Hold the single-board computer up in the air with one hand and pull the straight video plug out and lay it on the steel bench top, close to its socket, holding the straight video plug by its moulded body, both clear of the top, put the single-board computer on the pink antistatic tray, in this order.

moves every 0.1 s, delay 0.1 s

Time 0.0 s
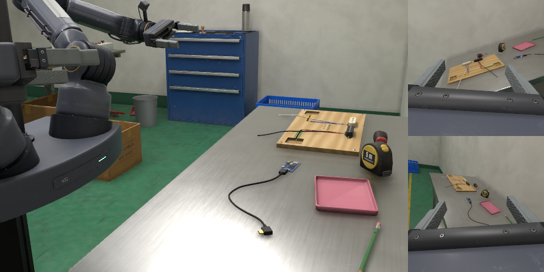C517 R453524415578507562560466428110e377462422 L488528598586507449450534420110e372496596

hold
R506503504499500502500 L505498491502502501500
R515507509498499504500 L514495476505506503500
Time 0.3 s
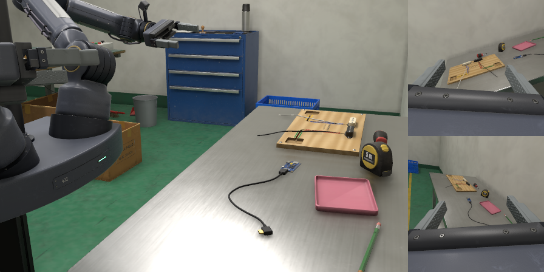C517 R453524415578507562560466428110e377462422 L488528598586507449450534420110e372496596

R524512515497498506500 L522492462508509505500
R529515518495498508500 L527492454509511506500
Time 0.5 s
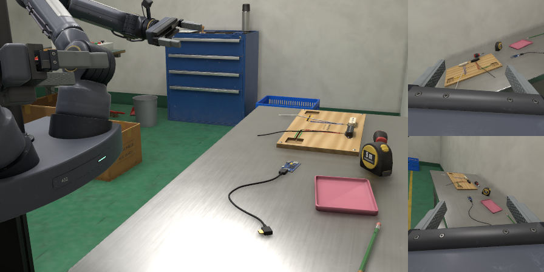C517 R457526418577511563562467429110e377462422 L492527592583512445445536425110e374494597

R531516520495499509500 L527494452510512506500
R532516521495498509500 L528496450510513506500
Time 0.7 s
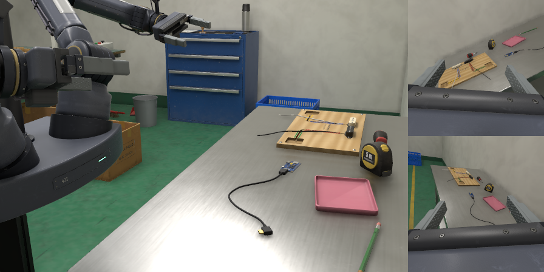C517 R464529421575518563565468431110e378463420 L497525582577519439437538432110e380488596

R533517521495498509500 L529499450511513506500
R532517520494499509491 L528501452511513506493
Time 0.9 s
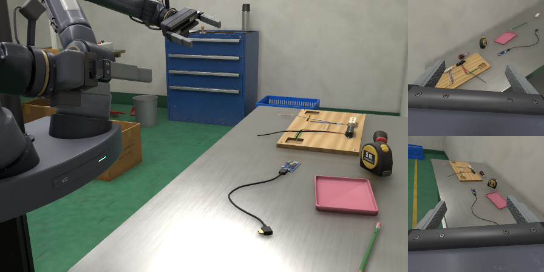C517 R471532426573524564568471433110e380463419 L503524572570527434429540442110e388483596

R532517521494499509500 L528504451511513507500
R532517521495498509478 L528506452511513507490
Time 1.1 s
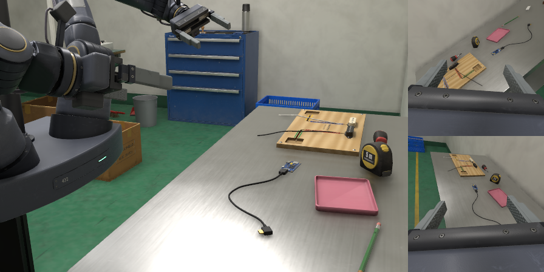C517 R477536430571532563571473435110e383464417 L509525561562536431423541452103e397477595

R532517521495498509500 L528510452512514507500
R531516521494498509485 L527513454512514506490
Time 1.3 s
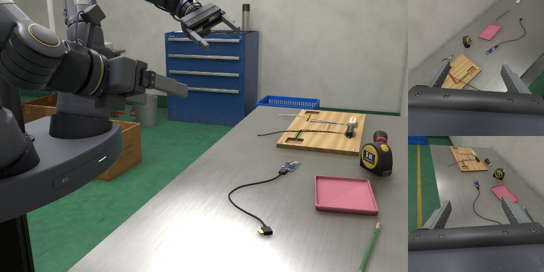C517 R484540434567538564574475437088e387465414 L515527551553545428416540463093e409471592

R531516521494498509500 L526516455512514507500
R531516520495499509487 L525518457512514507490
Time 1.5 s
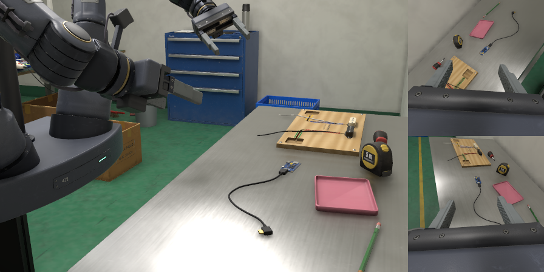C517 R491543439563545563576477439076e393467412 L521530542543554428411539476083e421466586

R532516520495499509500 L525522457512514507500e565487427
R531515520495498509488 L525526458512514506490
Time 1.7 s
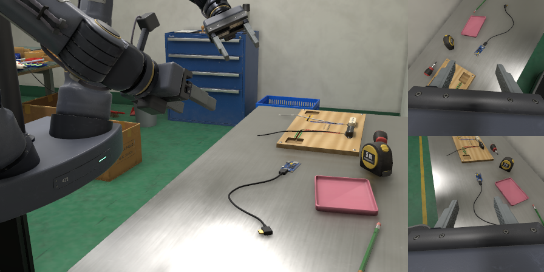C517 R498547443559552562578481441063e399468411 L526534532533562429407536489073e434461572

R530515521495498509500 L524529462511514507500
R529515521494498508488 L522531464511514507491
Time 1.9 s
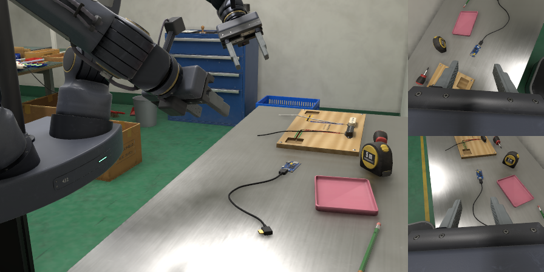C517 R505550447555557561581484443052e407470411 L531540524523570432405532501063e447460557

R531516521494498508500 L522535464512514507500
R530515520495499509491 L521536467511513506492
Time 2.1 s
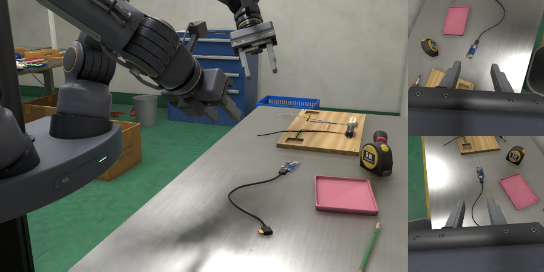C517 R511554451550563559582487445040e415472413 L536547516511576436404526514054e458464546

R529515521495499509500 L520538469511513506500
R530515521495498508500 L520541470511513506500
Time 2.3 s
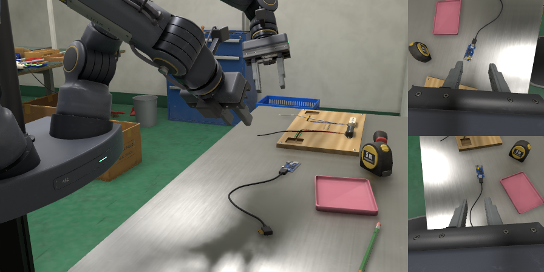C517 R518557455545569558584491446031e423474417 L541555509502582442405520525046e468469537

R529515520495498508500 L518542472511512506500
R528514519495498508500 L517543474511512506500
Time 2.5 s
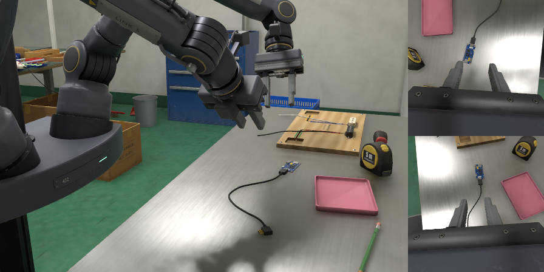C517 R524561460539573556585494448031e432476422 L545563503493586449407513535046e476477529

R525512518495499507500 L516540477509511505500e532548472
R521510514496499506500 L513534482507509504500
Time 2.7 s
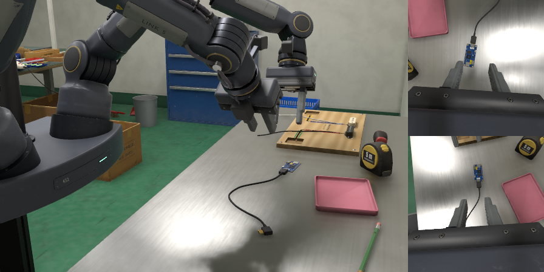C517 R531564463534577554586497449031e439480428 L549573497484589457410505544046e484486523

R512505509498499504500 L507521489505506502500
R504502504
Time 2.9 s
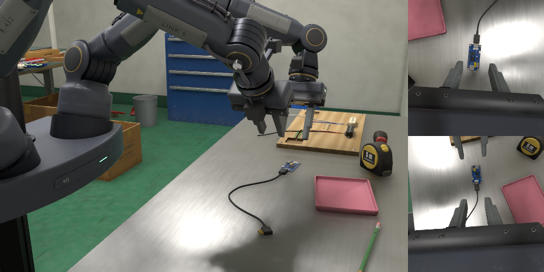C517 R535566466530580552587500450031e445483433 L551579494479590463413501550046e489495518

L499500499500500500500
R499499500
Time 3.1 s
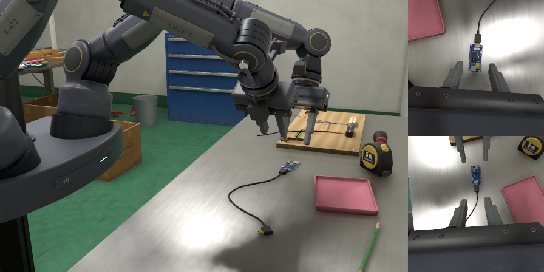C517 R535566467529580552587501450031e447485434 L551580493479591464414500551046e490498517

hold
L498506497
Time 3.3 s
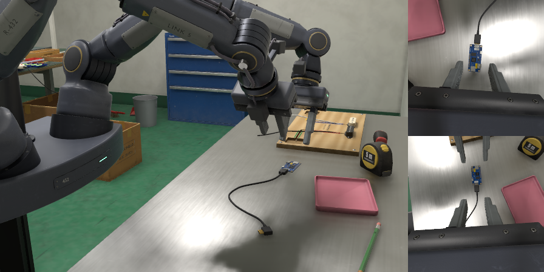C517 R535566467529580552587500450031e447485434 L551580493479591464414500550046e490498517

L496515493
L494523489
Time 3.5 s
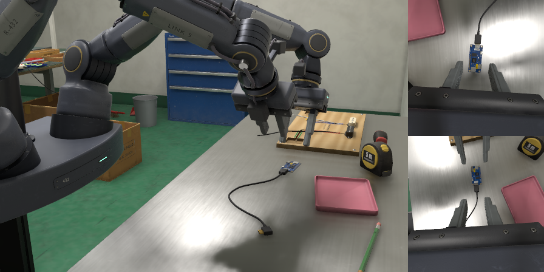C517 R535566467529580552587500450031e447485434 L551582493479591464414500550046e491499517

L493525489
L493522491
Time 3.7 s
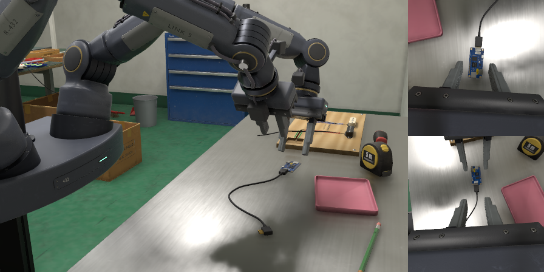C517 R535566467530580552587500450031e447485434 L550587490479591464414500550046e491500515

L495516493
L497509496
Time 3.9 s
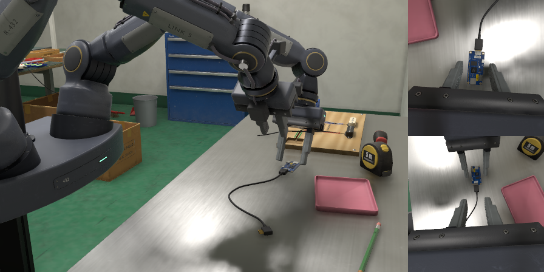C517 R535566467530580552587500450031e447485434 L549592488479591464414500550046e491502514

hold
hold
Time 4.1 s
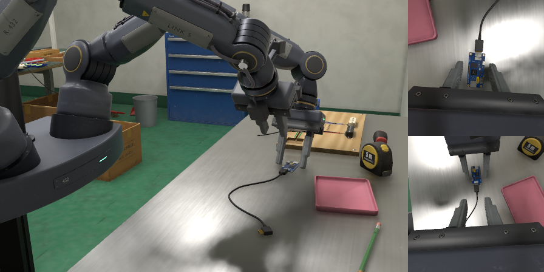C517 R535566467530580552587500450031e447485434 L549593488479591464414500550046e492503513

L498502500500500500460
L498502500500500500460
L498502500500500500460
hold
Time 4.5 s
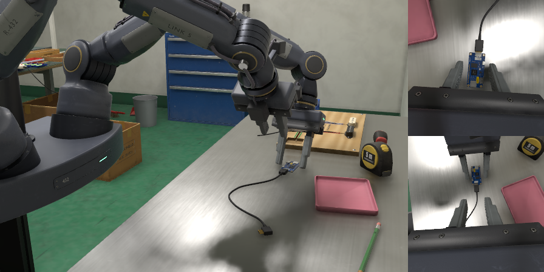C517 R535566467530580552587500450031e447485434 L549593488479591464414500550046e491503513

hold
L499502499500500500467
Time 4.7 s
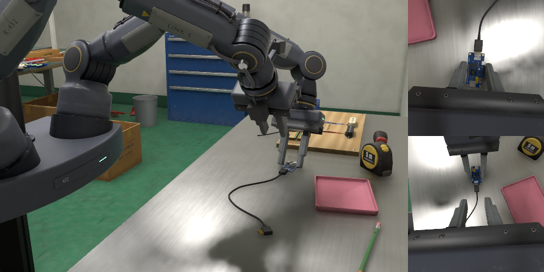C517 R535566467530580552587500450031e447485434 L548593488479591464414500550030e491503513

hold
R499499500
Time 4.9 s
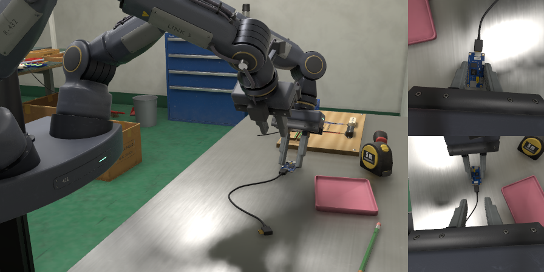C517 R535566467530580552587500450031e447485434 L548593488479591464414500550029e491503513

L499500499
L499494499
L499486499
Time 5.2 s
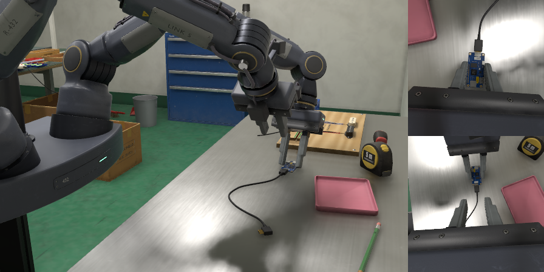C517 R535566467530580552587500450031e447485434 L548593488479591464414500550029e491503513

L499475500
L498469500
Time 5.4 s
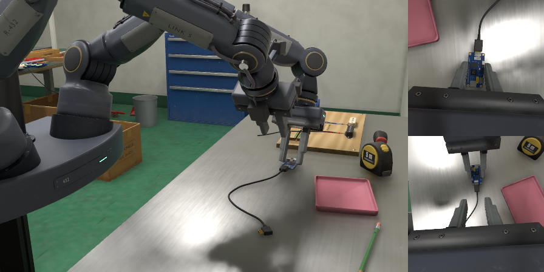C517 R535566466530580552587500450031e447485434 L548589487479591464414500550029e491501513

L498467499
L497468498e493490499
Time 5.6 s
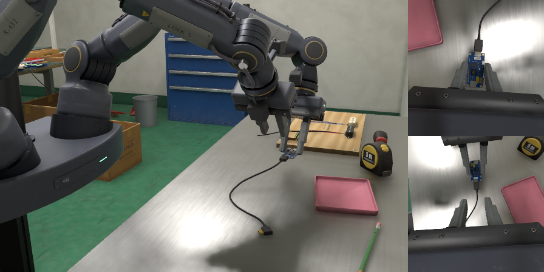C517 R535566467530580552587500450031e447485434 L548583487479591464414500550029e489498514

L497474498
L498480498
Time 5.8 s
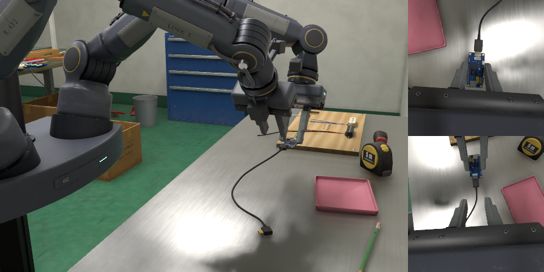C517 R535566467530580552587500450031e447485434 L548577487479591464414500550029e487495514

L499489500
hold
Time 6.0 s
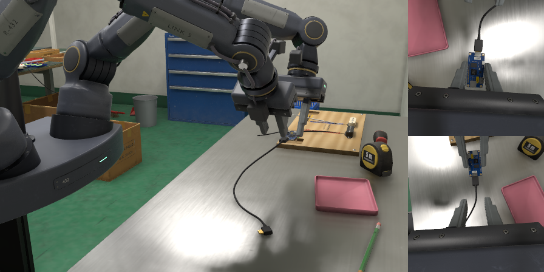C517 R535566467530580552587500450031e447485434 L548573487479591464414500550029e486494514

hold
hold
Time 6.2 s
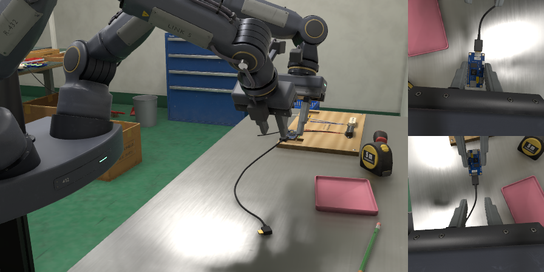C517 R535566467530580552587500450031e447485434 L548573487479591464414500550029e486494514

hold
hold
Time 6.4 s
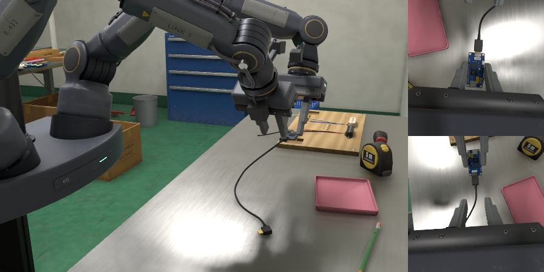C517 R535566467530580552587500450031e447485434 L548573487479591464414500550029e486494514

L498499500
hold
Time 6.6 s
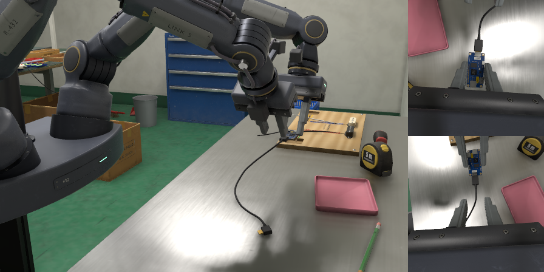C517 R535566467530580552587500450031e447485434 L548573487479591464414500550029e486494514

L498498500
hold
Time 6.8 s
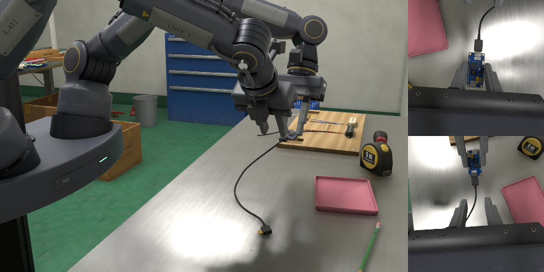C517 R535566467530580552587500450031e447485434 L548573487479591464414500550029e486493514

hold
hold
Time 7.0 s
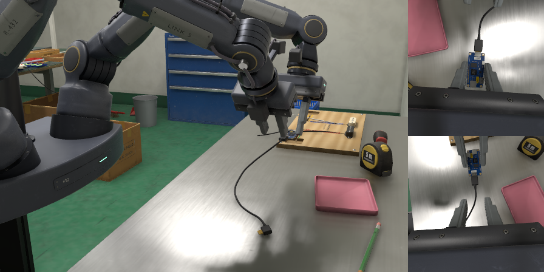C517 R535566467530580552587500450031e447485434 L547573487479591464414500550029e486493514

hold
hold
R505502510
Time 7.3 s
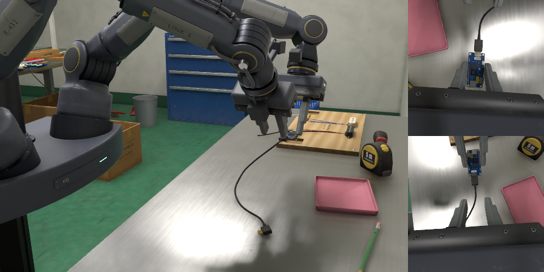C517 R535566467530580552587500450031e447485434 L547573487479591464414500550029e486493514

R510505521
R513509528500499500500
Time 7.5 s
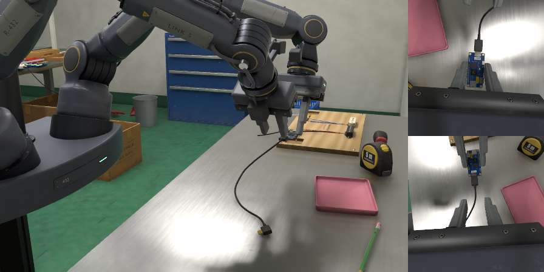C517 R536566468530580552587500450031e447486435 L547573487479591464414500550029e486493514

R513511526
R509512520
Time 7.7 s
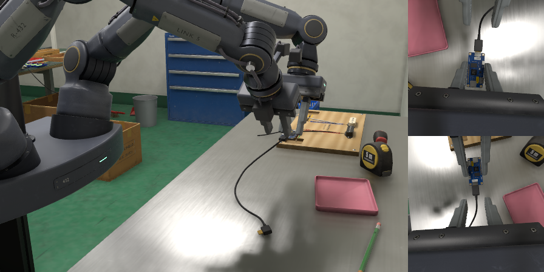C517 R539568473529580552587501450031e450488438 L547573487479591464414500550029e486493514

R505510512501500500500
R502506505
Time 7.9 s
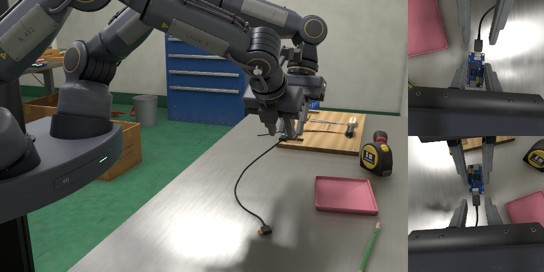C517 R542571478529580552587501451031e453491441 L548573487479591464414500550029e486493514

hold
hold
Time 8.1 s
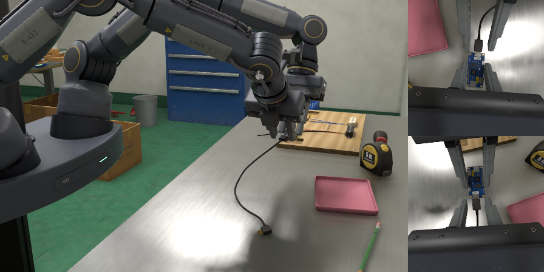C517 R542573479529580553587501451031e454493441 L547573487479591464414500550029e486493514

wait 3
R498498500
hold
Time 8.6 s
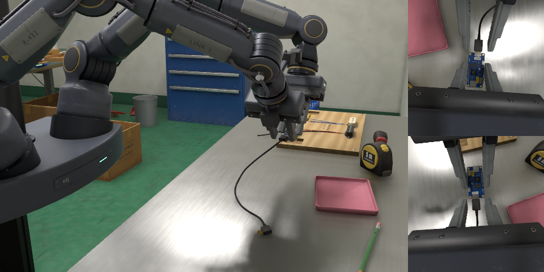C517 R543573479529580553587501451031e454493441 L547573487479591464414500550029e486493514

hold
hold
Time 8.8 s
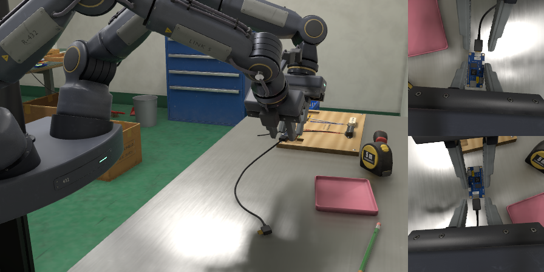C517 R542572479529580553587501451031e454492441 L547573487479591464414500550029e486493514

R498499500500500500469
hold
R499499500
hold
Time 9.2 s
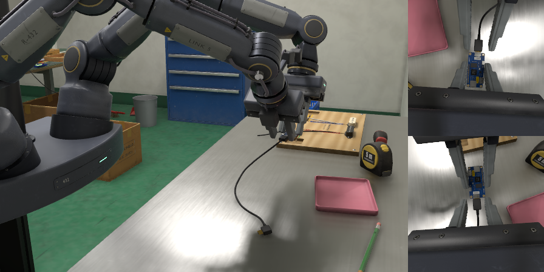C517 R542572479529580553587501451031e454492441 L547573487479591464414500550029e486493514

hold
hold
